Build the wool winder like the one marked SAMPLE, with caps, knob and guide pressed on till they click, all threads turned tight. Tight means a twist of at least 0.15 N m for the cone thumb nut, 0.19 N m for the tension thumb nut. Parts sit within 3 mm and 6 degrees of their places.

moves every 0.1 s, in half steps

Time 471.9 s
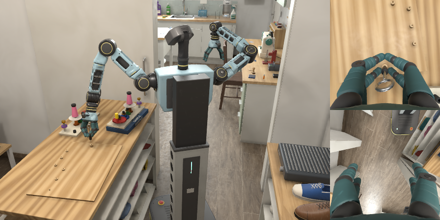C527 R582658757500600500403500476112t519434631i519566631m481566631r481434631e631638710 L384732617488590458404500528000t519506630i519493630m481486631r481514631e417612650

hold
hold
hold
L494492505500502500500e503496482
L484486515e507492468
L467476535500506500500i500503498e508490462
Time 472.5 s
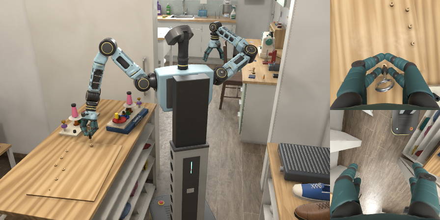C527 R582658757500600500403500476112t519434631i519566631m481566631r481434631e631638710 L383730618488590458404500529000t519506630i519493630m481486631r481514631e419610647

L451472553500508500500t500498499e506496465
L432472572500512500500e494508454
L421478586500514500500i500503499e479524445
L411486594502516501500e465538459
L409494597502516501500e455546487
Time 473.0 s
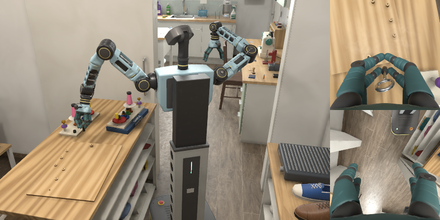C527 R582658757500600500403500476112t519434631i519566631m481566631r481434631e631638710 L369725633485590459407501537000t519506630i519492630m481486631r481514631e417613637

L409504597502516501500e448554509
L413512595502516501500
L424520583500514503500
L436524570500512503500
L453522550
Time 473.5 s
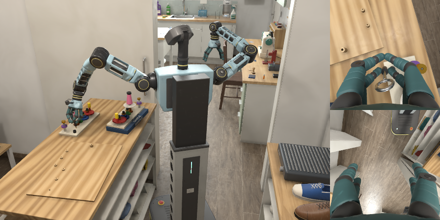C527 R582658757500600500403500476112t519434631i519566631m481566631r481434631e631638710 L351728652481590460411501546000t519506630i519492630m481486631r481514631e406625640

L469518532502506501500
L485510517
hold
hold
hold
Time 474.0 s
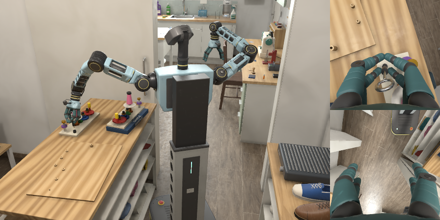C527 R582658757500600500403500476112t519434631i519566631m481566631r481434631e631638710 L347730656479590461412501548000t519506630i519492630m481486631r481514631e403630642

L501506498502504501500
L501512498
L501522498502506501500
L503528500
L503532500
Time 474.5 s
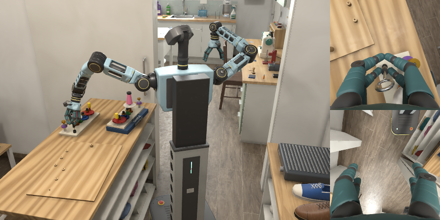C527 R582658757500600500403500476112t519434631i519566631m481566631r481434631e631638710 L347734656478590462414500551000t519506630i519492630m481486631r481514631e402631642

L501532498i500504498
L501526498
L501520498
Li500504499
hold
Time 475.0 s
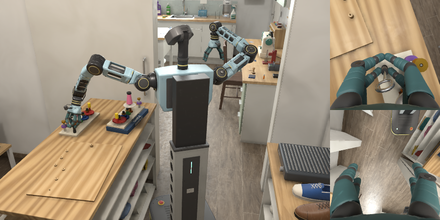C527 R582658757500600500403500476112t519434631i519566631m481566631r481434631e631638710 L347739657478590463414500551000t519506630i519493630m481486631r481514631e401635643

hold
L501502498
hold
hold
L501502498500502500500t500499500i500502499m500505499r500495499
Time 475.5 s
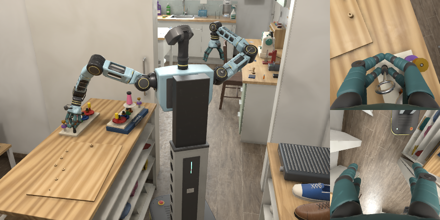C527 R582658757500600500403500476112t519434631i519566631m481566631r481434631e631638710 L347739657478590463414500551000t519506630i519493630m481486631r481514631e401635643

Lt500505500i500496500m500501499r500499499
Lt500511501i500490501m500498500r500503500
L501498498t500512501i500489501m500496500r500504500
L501490498r500504500
L501480498499498502500t500504500
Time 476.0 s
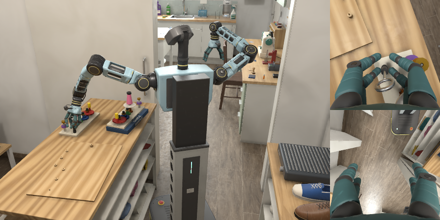C527 R582658757500600500403500476112t519434631i519566631m481566631r481434631e631638710 L347739657477590463414500552018t519517631i519483631m481483631r481517631e401635643

L502474497t500501500i500499500m500499500
L504472498
L504480498500500500500
L501488498
hold
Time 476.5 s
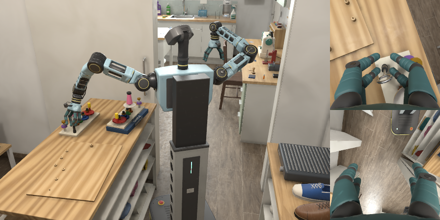C527 R582658757500600500403500476112t519434631i519566631m481566631r481434631e631638710 L347735657477590462414499551020t519518631i519482631m481482631r481518631e402632643

hold
hold
hold
Lt500494500i500506500m500505500r500495500
hold
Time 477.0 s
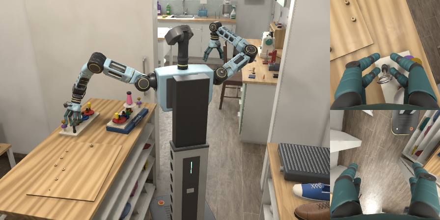C527 R582658757500600500403500476112t519434631i519566631m481566631r481434631e631638710 L347735657477590462414500551019t519518631i519483631m481482631r481518631e402632642

L501498498t500494500i500506500
Lt500495499i500505499m500505500r500495500
Li500506498m500505499r500495499
L501498498500502500500t500485493i500522489m500521490r500479490
L501502498t500494498i500509497m500509497r500491497
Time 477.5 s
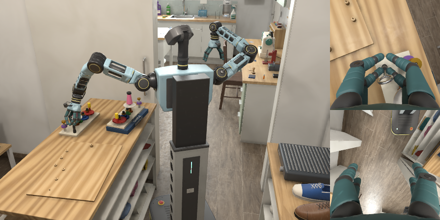C527 R582658757500600500403500476112t519434631i519566631m481566631r481434631e631638710 L347735657477590462414500551000t519508630i519493629m481491630r481509630e402632642

L502506497500500500500t500486493i500521488m500522488r500478488
L502512497t500492496i500513493m500515492r500485492
L501516496t500503502i500495503m500498502r500502502
L499522494t500505502i500494502
L498526496i500494502m500495503r500504503
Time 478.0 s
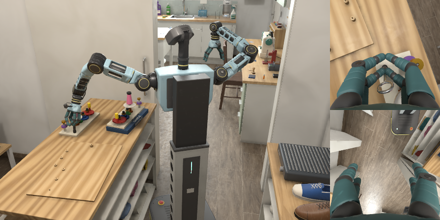C527 R583658757500600500403500476112t519434631i519566631m481566631r481434631e631638710 L347736656477590462414499551000t519509631i519493630m481494629r481507629e402633643

L498528496m500495503r500505503
L498532496m500494503
Lt500499500m500493504r500506503
Li500501500r500506504
L498530499m500492505r500507504
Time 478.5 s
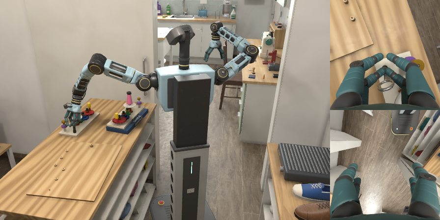C527 R583659757500600500403500476112t519434631i519566631m481566631r481434631e631638710 L347736656477590463414499551004t519510631i519489631m481494629r481507629e401634642

Lm500491505
Lm500490506r500508505
Lm500489506
L498532499m500488506r500509505
L497536498m500487506
L497538498m500486505r500510504
Lm500485506r500511505
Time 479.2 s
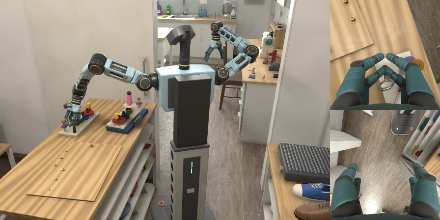C527 R584659757500600500403500476112t519434631i519566631m481566631r481434631e631638710 L347736656477590464414498551003t519510631i519490631m481494630r481507630e401634642

hold
Lm500484506r500512505
Lm500483506
Lm500482506r500513505
L498534499t500506500i500494500m500475505r500520504
L499518502t500518500i500482500m500460502r500535502
L502502504498498499500t500522500i500477500m500449500r500545500
L504494505m500445499r500528498
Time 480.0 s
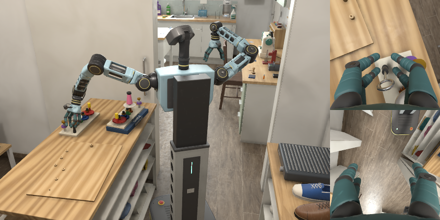C527 R582658757500600500403500476112t519434631i519566631m481566631r481434631e631638710 L347738656478590463414500551030t519524631i519478631m481470633r481533633e401634642

L503482502499500502500m500486498r500504498
L508486499499500502500m500511500r500491500
Lm500520501r500489500
hold
L498500499m500508500
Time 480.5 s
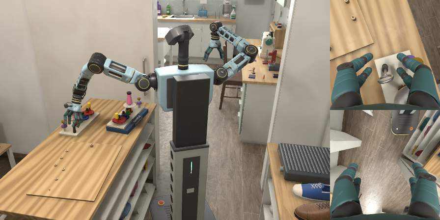C527 R583658757500600500403500476112t519434631i519566631m481566631r481434631e631638710 L347735657477590463414499551050t519533631i519467631m481463631r481535631e402632642

L498496499
L501486498
L502470497
L504458498
L504446498
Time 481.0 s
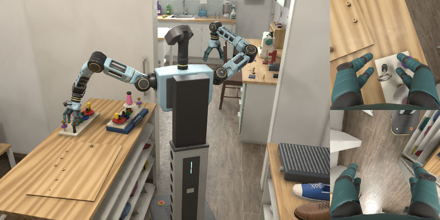C527 R582658757500600500403500476112t519434631i519566631m481566631r481434631e631638710 L347732656477590463414499551050t519533631i519467631m481467631r481534631e403630642

L504438501
L510430503
L520426507
L535422516
L551418522e539454481
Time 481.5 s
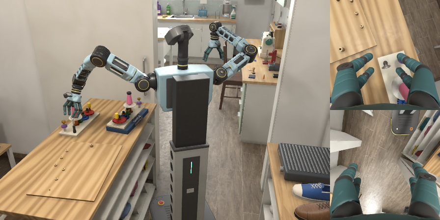C527 R582658757500600500403500476112t519434631i519566631m481566631r481434631e631638710 L350718658477590463414499551050t519533631i519467631m481467631r481534631e409621640

L563418529e534466461
L569422531e526484445
L566432529e516496445
L555444526e509504454
L543460519e503508470
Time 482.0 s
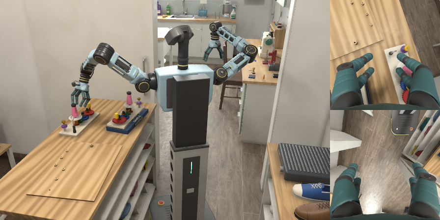C527 R582658757500600500403500476112t519434631i519566631m481566631r481434631e631638710 L363702664477590463414499551050t519533631i519467631m481467631r481534631e415616630

L529474514e498510479
hold
hold
L503498500
hold
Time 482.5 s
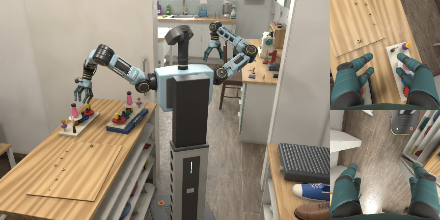C527 R582658757500600500403500476112t519434631i519566631m481566631r481434631e631638710 L366699666477590463414499551050t519533631i519467631m481467631r481534631e415617627

hold
hold
hold
hold
hold
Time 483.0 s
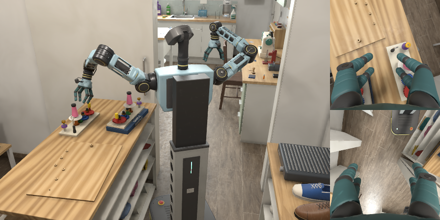C527 R582658757500600500403500476112t519434631i519566631m481566631r481434631e631638710 L366699666477590463414499551050t519533631i519467631m481467631r481534631e415617628

hold
hold
hold
hold
hold
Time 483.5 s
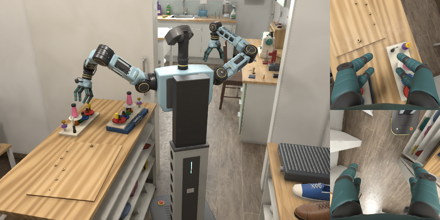C527 R582658757500600500403500476112t519434631i519566631m481566631r481434631e631638710 L366699666477590463414499551050t519533631i519467631m481467631r481534631e415617628

done
